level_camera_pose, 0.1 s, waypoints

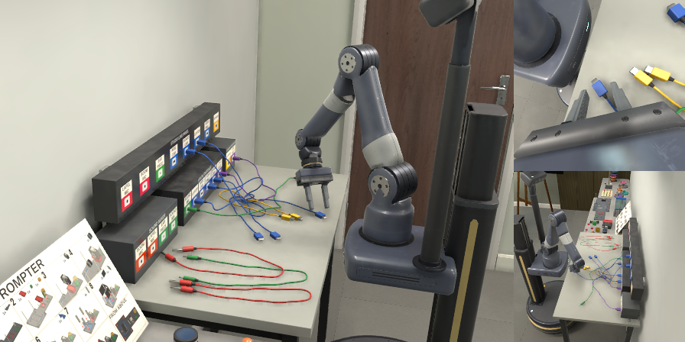R 224 722 1695, 17 82 -55, -96 0 -29, 43. Base. Camera 758, 1 34 94, 100 -3 0
R556681674517582445404500471043 B500500500

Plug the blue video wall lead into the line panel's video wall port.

R557683673517582445404500471043
